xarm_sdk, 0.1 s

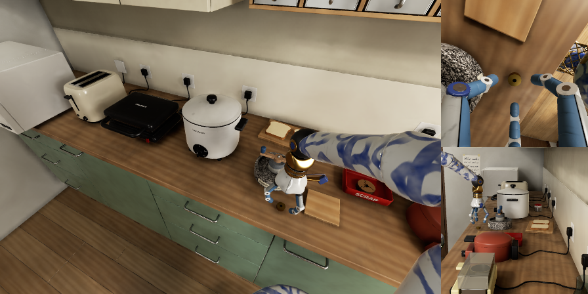R 422 174 55, -1 0 -100, -100 8 1, 64, tips 0 -40 146, 35 20 147, -34 20 146. Base. Camera 13 190 628, 64 35 -69, 48 -88 0
arm.set_servo_cartesian([421.7, 174.2, 55.1, 179.7, -0.3, -94.4])
arm.set_gripper_position(383)
arm.move_thumb(0.0, -39.9, 146.2)
arm.move_index(34.6, 20.2, 146.7)
arm.move_middle(-34.4, 20.3, 146.3)
base.move(0.0, 0.0, 0.0)

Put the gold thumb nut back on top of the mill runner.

arm.set_servo_cartesian([421.4, 173.9, 50.1, 179.7, -0.3, -94.5])
arm.set_gripper_position(377)
arm.move_thumb(0.0, -39.5, 146.3)
arm.move_index(33.8, 19.2, 146.7)
arm.move_middle(-33.5, 19.3, 146.3)
